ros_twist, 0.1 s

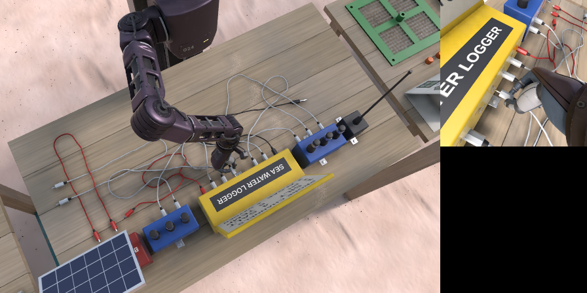R 493 -78 44, 34 39 -85, -1 -91 -42, 4, tips 13 28 104, 14 49 105, 5 38 53, -8 36 47, -18 35 43. Base. Camera 713 -324 1231, -24 20 -95, 50 86 6

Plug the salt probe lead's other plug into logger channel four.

twist: {linear: {x: 0.020, y: -0.001, z: -0.003}, angular: {x: 0.00, y: 0.00, z: 0.00}}
gripper: {position: 0.000}
thumb: {thumb_x: 0.000, thumb_y: 0.000, thumb_z: 0.000}
index: {index_x: 0.000, index_y: 0.000, index_z: 0.000}
middle: {middle_x: 0.000, middle_y: 0.000, middle_z: 0.000}
ring: {ring_x: 0.000, ring_y: 0.000, ring_z: 0.000}
little: {little_x: 0.000, little_y: 0.000, little_z: 0.000}
cmd_vel: {linear: {x: 0.000, y: 0.000}, angular: {z: 0.00}}
